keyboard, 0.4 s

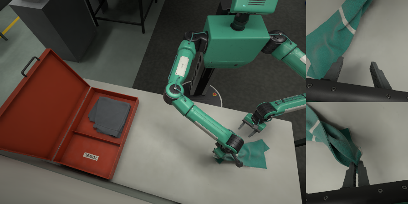R 342 960 152, -1 100 0, -82 -1 -57, 6. L 552 1003 281, -17 94 -29, -65 11 75, 60. Base. Camera 1944, -3 89 45, 100 4 0

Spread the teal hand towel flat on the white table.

R> a1 x1 L> a1 B -4 -9 -10.6
